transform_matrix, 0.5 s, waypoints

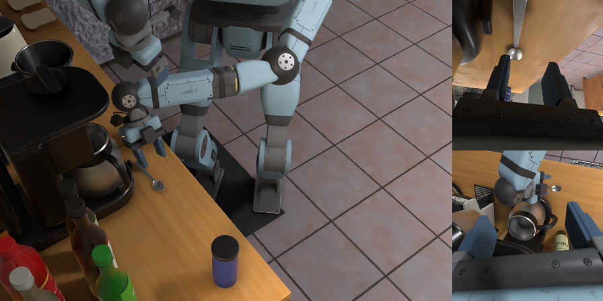R 644 -124 374, -33 -6 -94, 43 88 -21, 94. L 636 -140 63, 27 32 -91, -76 65 0, 45. Camera 1431 190 1055, -65 -11 -76, -17 99 0
right matrix: -0.841 0.428 -0.330 0.644 0.471 0.880 -0.060 -0.124 0.265 -0.206 -0.942 0.374; gripper: 0.094
left matrix: -0.589 -0.760 0.274 0.636 -0.690 0.650 0.319 -0.140 -0.421 -0.001 -0.907 0.063; gripper: 0.045

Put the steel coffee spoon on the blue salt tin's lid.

right matrix: -0.840 0.429 -0.332 0.644 0.472 0.879 -0.059 -0.124 0.267 -0.206 -0.941 0.374
left matrix: -0.589 -0.760 0.275 0.649 -0.690 0.650 0.319 -0.132 -0.421 -0.002 -0.907 0.035
